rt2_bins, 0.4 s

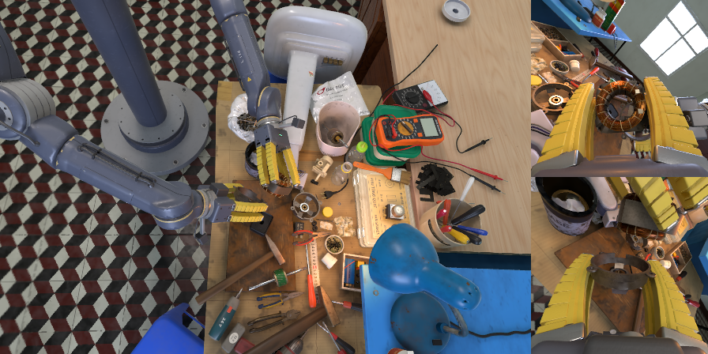R 749 -178 109, 40 64 -66, 90 -12 43, 78. L 790 -105 162, 76 -64 -9, -39 -56 73, 76. Camera 894 -395 952, -17 33 -93, 78 62 7

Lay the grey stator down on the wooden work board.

0 96 114 125 90 88 150 98 126 126 126 136 128 124 101
